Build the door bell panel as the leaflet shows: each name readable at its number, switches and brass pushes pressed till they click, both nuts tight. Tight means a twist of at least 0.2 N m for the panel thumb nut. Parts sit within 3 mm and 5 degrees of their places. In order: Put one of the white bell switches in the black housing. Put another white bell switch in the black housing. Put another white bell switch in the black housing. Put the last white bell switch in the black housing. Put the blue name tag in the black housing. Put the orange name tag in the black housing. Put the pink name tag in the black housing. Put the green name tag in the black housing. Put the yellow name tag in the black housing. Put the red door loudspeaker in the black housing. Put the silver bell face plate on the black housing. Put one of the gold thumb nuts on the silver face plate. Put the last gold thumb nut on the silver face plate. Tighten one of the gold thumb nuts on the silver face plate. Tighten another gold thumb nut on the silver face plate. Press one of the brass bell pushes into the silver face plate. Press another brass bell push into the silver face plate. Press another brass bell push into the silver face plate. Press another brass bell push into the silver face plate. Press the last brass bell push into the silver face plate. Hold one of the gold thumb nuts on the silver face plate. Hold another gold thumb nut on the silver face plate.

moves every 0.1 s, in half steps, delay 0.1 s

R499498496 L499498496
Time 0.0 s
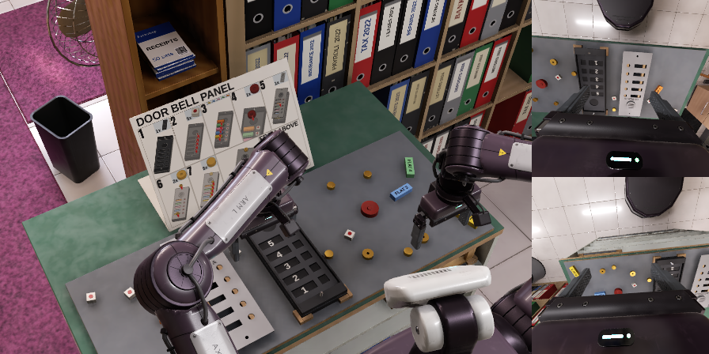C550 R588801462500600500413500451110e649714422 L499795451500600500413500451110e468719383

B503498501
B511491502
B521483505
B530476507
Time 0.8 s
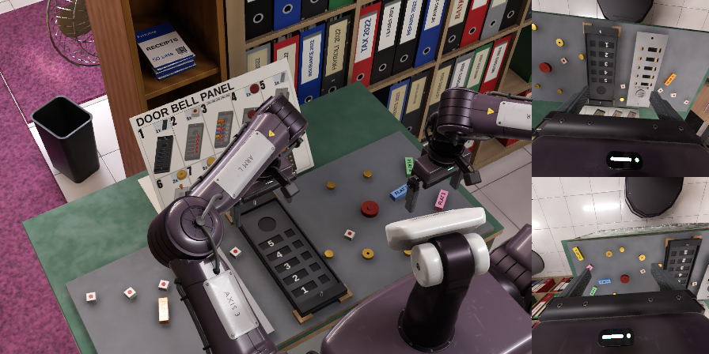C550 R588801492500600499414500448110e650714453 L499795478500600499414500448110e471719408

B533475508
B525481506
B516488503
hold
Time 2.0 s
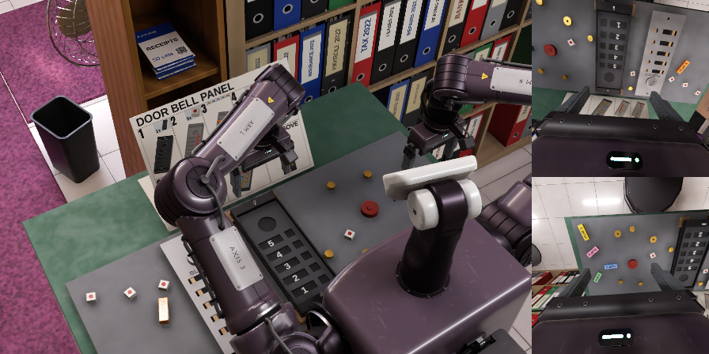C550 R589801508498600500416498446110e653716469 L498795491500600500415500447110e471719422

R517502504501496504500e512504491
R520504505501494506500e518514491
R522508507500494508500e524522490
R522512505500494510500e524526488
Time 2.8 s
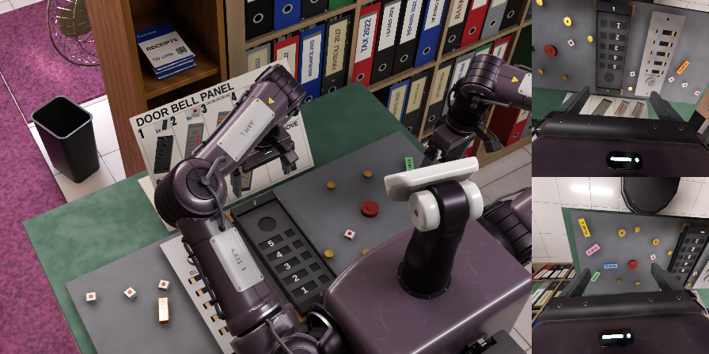C550 R597806510484599499425487435110e664728463 L498795491500600500415500447110e471719421

R498528492500480515500e518548499
R491532490501476514500e514554505
R483532488501474514500e509556510
R474532486501470514500e506560515
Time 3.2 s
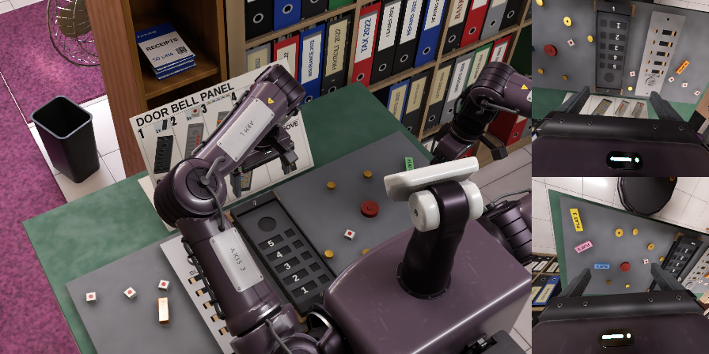C550 R595814509473596495440479423110e668738463 L498795491500600500415500447110e471719421

R465534484503466514500e496564524
R458532482503462514500e490556527
R454530481505460511500e484552535
R450528480507458511500
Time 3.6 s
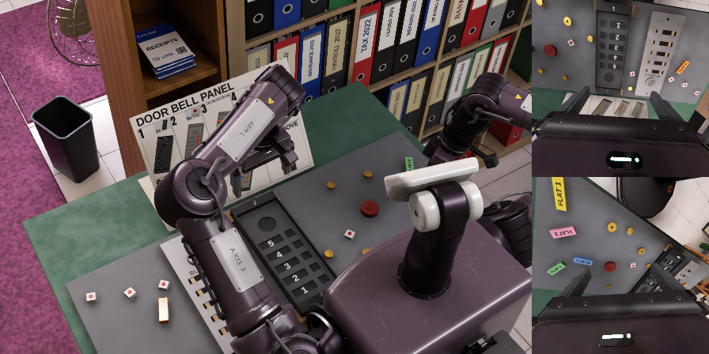C550 R586821506466593488467476409110e667750468 L498795491500600500415500447110e471719421

R448524480509456510500
R450524480508454508500e469536541 Le505502505
R450518482512452505500e466526544
R446516483516446504500e459514550
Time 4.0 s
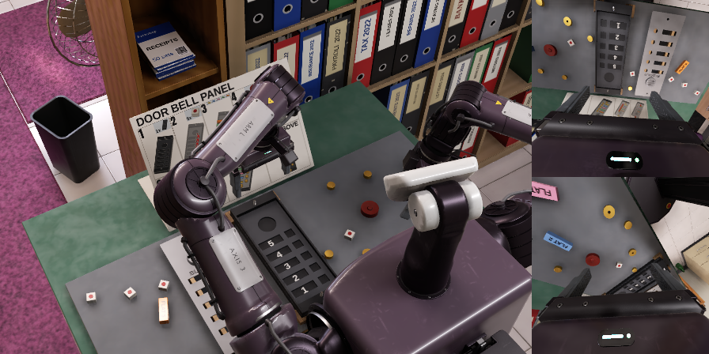C550 R575827502466592482502482402110e661757475 L498795491500600500415500447110e471719421

R454516483515450502500e459508543
R464512488515452500500e460502539
R473510490514454499500e460496537
R478506495516456496500e459486535
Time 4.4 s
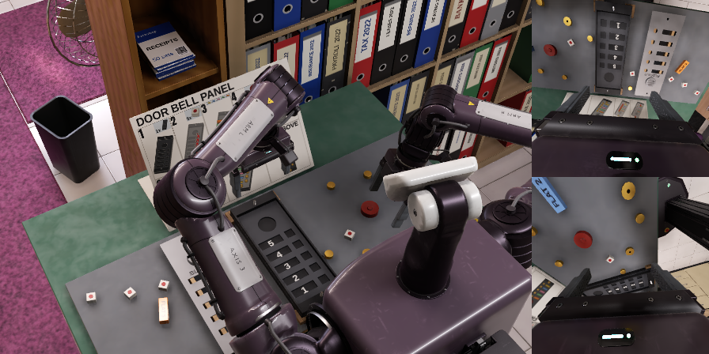C550 R566830500472594481539493408110e653758484 L498795491500600500415500447110e471719421

R483504498517456494500e459480533
R489502505517460494500e460476529 Le507504504
R494502508516462492500e463474524
R499500511516466490500e468472522
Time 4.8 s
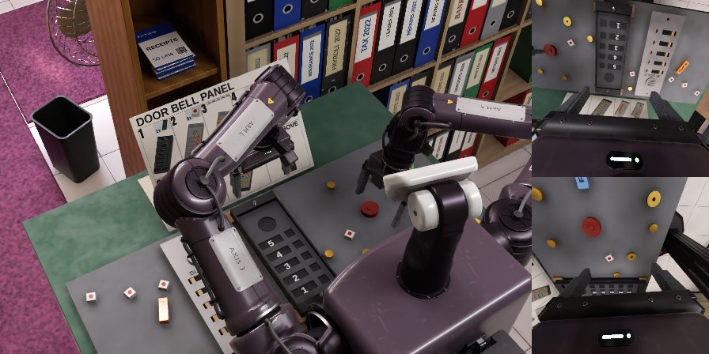C550 R564831502485598486569501428110e645752490 L498795491500600500415500447110e472719421

R503498514516470490500e467468517
R506496515514472490500e470468514
R508494515512474491500e474472511
R510494514510478491500e475476508
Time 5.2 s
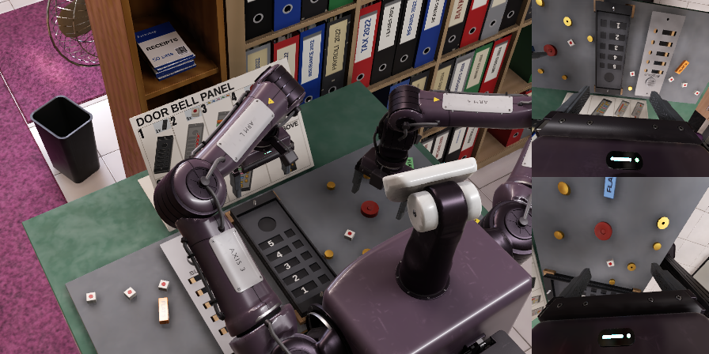C550 R565831505493600493581502442110e639746492 L498795491500600500415500447110e472719421

R510494514510484491500e481480507
R507492511509486494500e485484506
R506494509507490494500e489488505
R505496505505494495500e489492505
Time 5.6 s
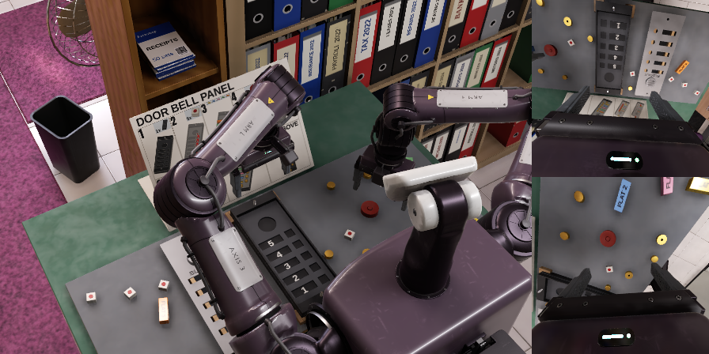C550 R567830509499600499587501451110e637742493 L498795491500600500415500447110e471719421

R502496501501496498500
L499498496
hold
hold
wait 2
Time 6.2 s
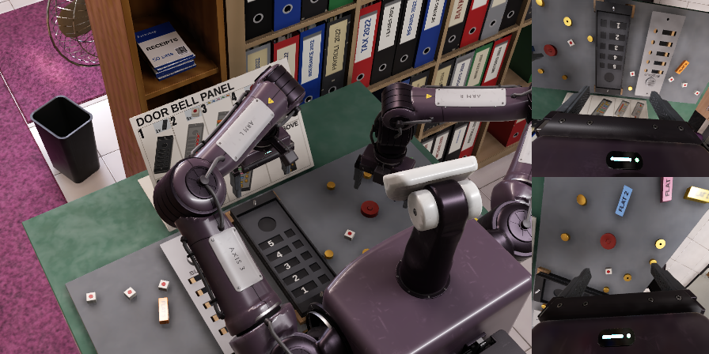C550 R567829509500600500588500453110e636742493 L498795491500600500415500447110e471719421

R499498494
R499496494
hold
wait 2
R492506492502500500490 L497508497500506500496
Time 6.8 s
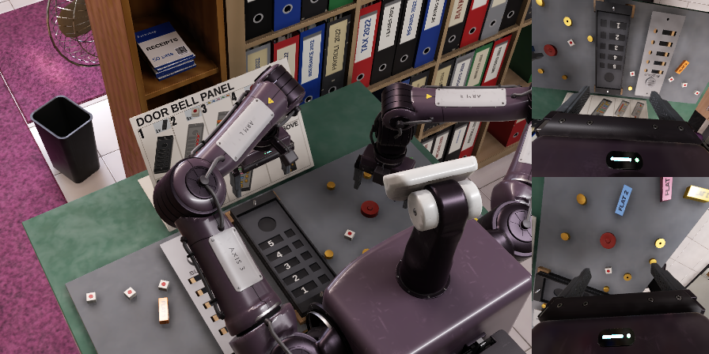C550 R567829509500600500588500453110e636742493 L498795491500600500415500447110e471719421

R482518486502502500462 L495520495502516500486e500502500
R464534480e459502517 L486538495502528500500e501494496
R450546473500504500460e442504523 L480554493500542500470e498502500
R444550473500506500460 L475572492500556500500e491520506
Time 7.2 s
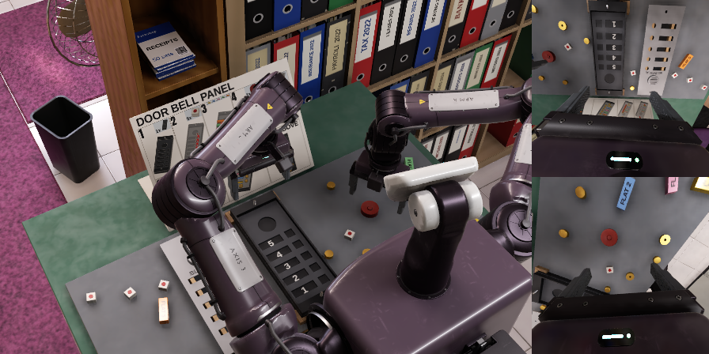C550 R560836505500600500587500451087e628742497 L496803490500600500406500466098e471719420

R446550472500504500460 L471588493500566500465e488530509
R459536477500502502460 L471596493500572500500e488534511
R478520485500502502500 L471596493502574500478e493534514
R492508492 L473594490502572500500e496534516
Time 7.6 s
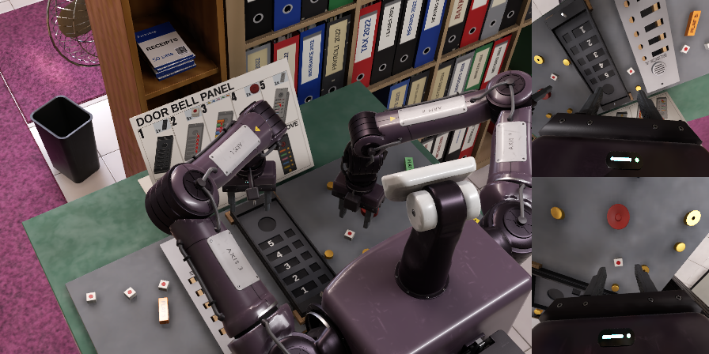C550 R551845501500600500586500449037e618746500 L490821490500600500401500512056e468725422

L475590492500568500488e494544516
L476576494502560501500e489554515
L478562495502548501497e486554510
L484542496500534500500e491540506
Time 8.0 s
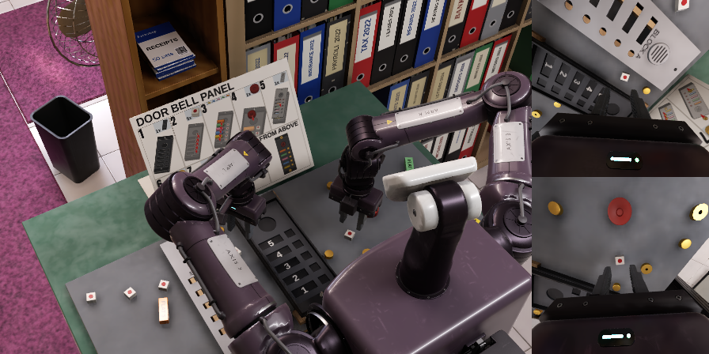C550 R551845501500600500586500449033e618746500 L485840489500600500418500558033e465735425

L491524496500520500500e497526505
L497510495
L499500496502502500500
hold
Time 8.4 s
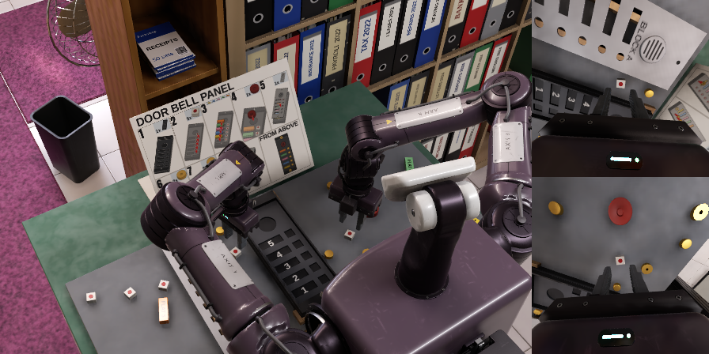C550 R551845501500600500586500449033e618746500 L483845488500600500427500568034e464738425

L500498498500500500500
hold
hold
hold
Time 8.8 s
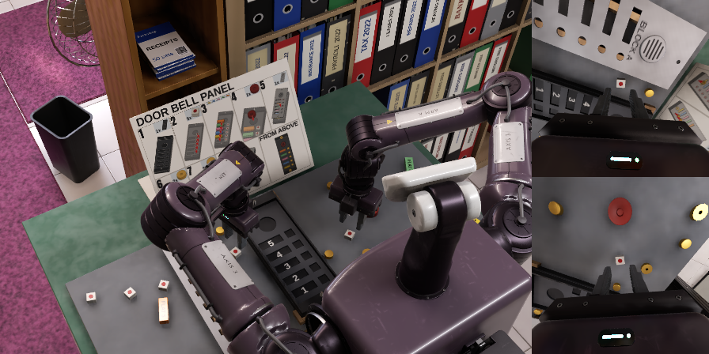C550 R551845501500600500586500449033e618746500 L483845489500600500427500568034e464738425

hold
L500498494
L500498492
hold
hold
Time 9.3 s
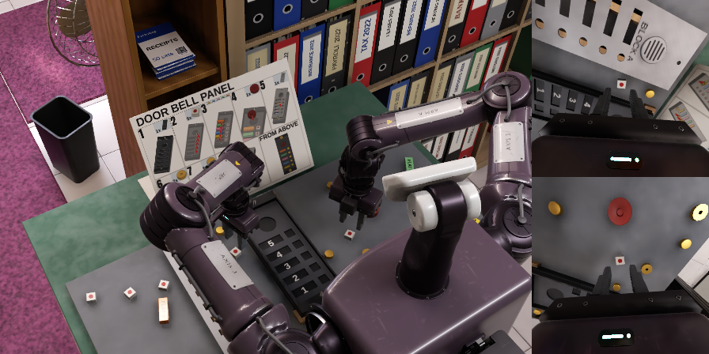C550 R551845501500600500586500449033e618746500 L483845488500600500427500568034e464738424

hold
R500510498500498500500 L500510498
R500522498500496500500 L498522499
R500530500502496500500 L498530499
R500534500502496500500 L498534500e500540508
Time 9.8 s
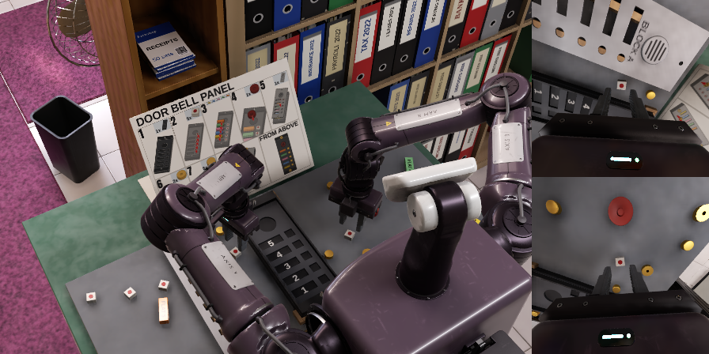C550 R551849501500600500587500450033e617748500 L483849488500600500427500568034e464741426

R501534498500496500500 L500536498500498500500e500542508
R501532496500498500467 L499532496500498500467
R499520496 L500520498
R500510498 L501510498
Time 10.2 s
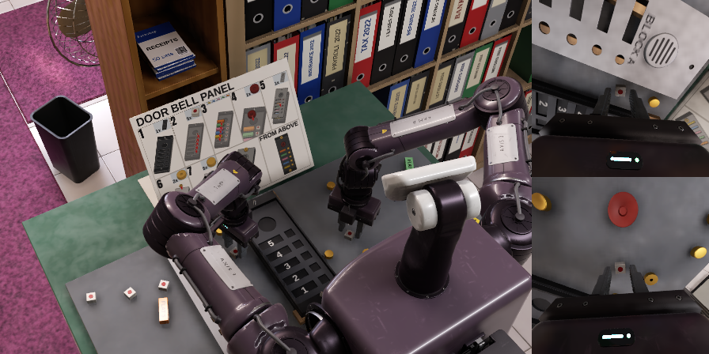C550 R551856501500600500588500452033e615751501 L482856488500600500426500568034e464747427

L501502496
hold
hold
hold
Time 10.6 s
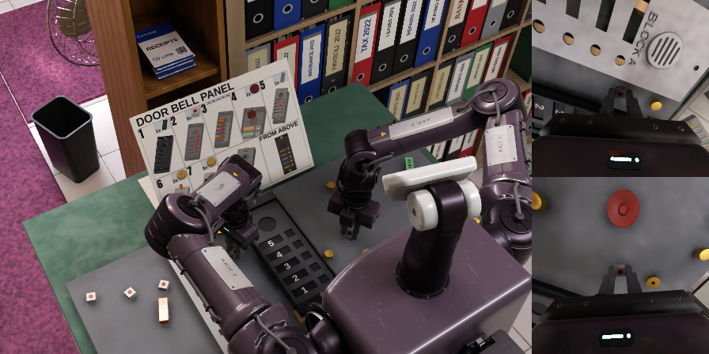C550 R551857502500600501588500452019e615751501 L483857488500600500426500568019e464748427

hold
R499480496
R499460494
R495448487500506500500
